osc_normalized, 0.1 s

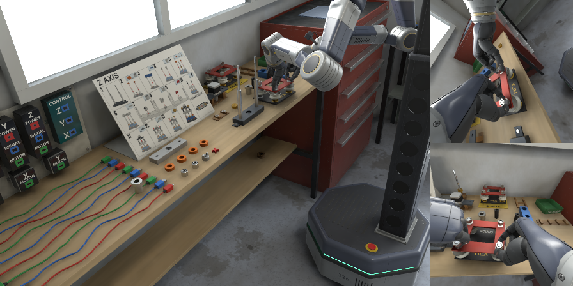R 387 48 80, 17 50 -85, 94 -33 0, 5, tips 14 32 124, 16 60 125, 6 45 63, -10 43 56, -22 42 51. L 395 154 80, 23 5 -97, -18 98 0, 5, tips 15 -33 125, 16 -60 125, 7 -45 63, -10 -43 56, -22 -42 51. Base. Camera -336 1414 698, 56 -65 -51, -79 -61 -8

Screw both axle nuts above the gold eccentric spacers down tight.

[-0.001, -0.001, -0.003, -0.001, 0.002, 0.144, 0.92, -0.006, -0.022, 0.004, -0.003, 0.023, 0.004, 0.000, 0.000, 0.000, 0.008, -0.002, 0.000, 0.000, 0.000, 0.000, 0.000, -0.003, 0.000, -0.001, 0.001, 0.144, 0.90, 0.005, 0.025, 0.006, -0.003, -0.025, 0.006, 0.000, 0.000, 0.000, 0.000, 0.000, 0.000, 0.000, 0.000, 0.000, 0.000, 0.000, 0.000]
